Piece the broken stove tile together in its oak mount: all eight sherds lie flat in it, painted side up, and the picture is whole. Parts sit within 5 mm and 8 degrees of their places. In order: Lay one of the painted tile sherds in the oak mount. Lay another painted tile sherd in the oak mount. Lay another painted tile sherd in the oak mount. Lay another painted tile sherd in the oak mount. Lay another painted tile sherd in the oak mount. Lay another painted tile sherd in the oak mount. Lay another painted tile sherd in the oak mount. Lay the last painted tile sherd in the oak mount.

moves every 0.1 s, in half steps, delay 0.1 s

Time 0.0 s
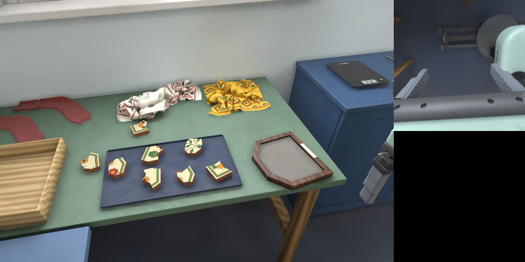C539 R581594322500600500598500520110e664500329

hold
B500503499
B500510496
B501519492
B501529488
B500537485
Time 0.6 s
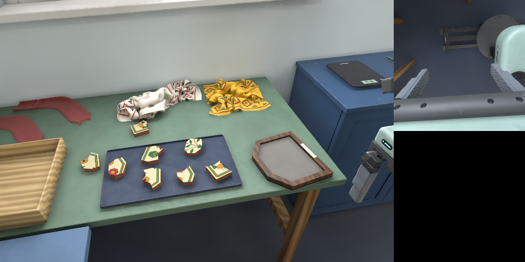C539 R575593323500600500598500518110e660500328

B500545482
B499552479
B498557476
B498561475
B496565474
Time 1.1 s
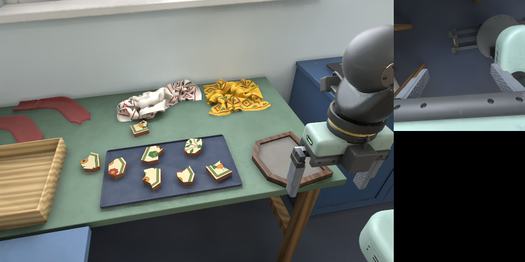C539 R548593326500600500599500510110e635500324

B494566473
B494566473
B492564473
B490561474
B491557476
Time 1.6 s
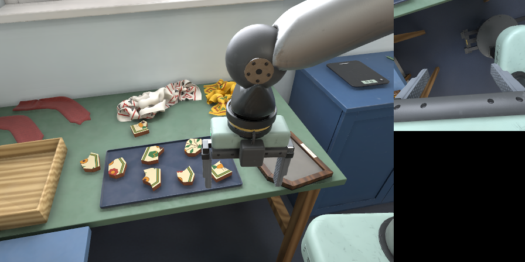C539 R514594329500600500600500500110e600501319

B491552479
B490545481
B491537484
B493529488
B495521491
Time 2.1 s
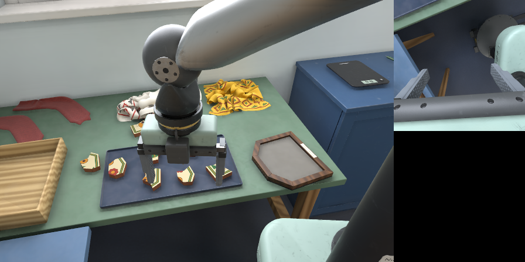C539 R489594332500600500600500492110e571501315

B497512495
hold
hold
hold
hold
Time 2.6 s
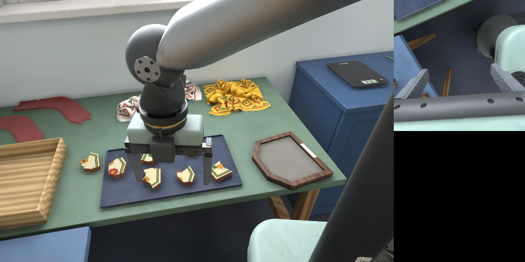C539 R486593332500600500600500491110e568501314

hold
R496498522500498500500
R488496549497494500500
R482494579494490500500
R477492597496488501500
R476492607496488501500
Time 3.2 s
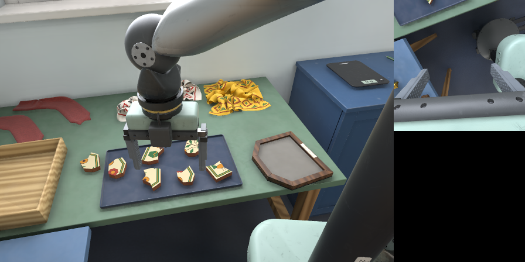C539 R483592345500600497600500497110e563502324

R475492609496488498500
R475492612496488498500
R474490611496486501500
R475490609496488501500
R475492609497488500500
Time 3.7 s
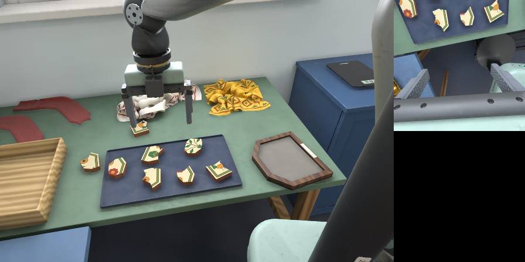C539 R476590376501600493600500510110e555510347

R477492611496486498500
R475492609494486500500
R474492608496488501500
R477492602497488500500
R482494581497490500500
